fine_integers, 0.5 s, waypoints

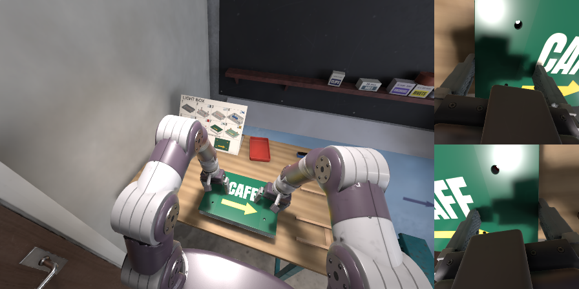R 424 -69 87, 0 17 -99, 0 -99 -17, 94. L 425 162 88, 0 -18 -98, 0 -98 18, 94. Base. Camera 21 27 790, 68 23 -70, 32 -95 0
42350,-6940,8712,-29682,60,10,9400,42464,16175,8791,29635,-54,-18,9400,0,0,0

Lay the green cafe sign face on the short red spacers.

42498,-6706,8058,-29370,2,-58,9400,42624,15196,8052,29398,-16,60,9400,-13,2,-1
